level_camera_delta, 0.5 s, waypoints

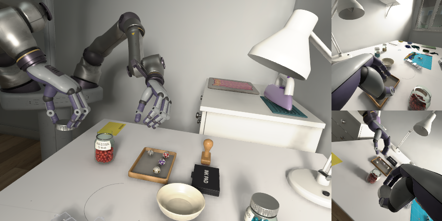R -246 234 576, 0 100 0, 100 0 -2, 40, tips 16 26 136, 25 80 138, 6 83 138, -14 76 133. L -46 249 669, -38 77 -51, -69 14 71, 31, tips 17 -27 137, 25 -75 138, 6 -75 138, -14 -76 134. Camera 374, 3 31 95, 100 -9 0

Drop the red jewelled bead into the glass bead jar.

R500500500500500500485t504533489i498480495m500487496r500500500 L567527495543498445497t499498500i500502500m500502500r500502500
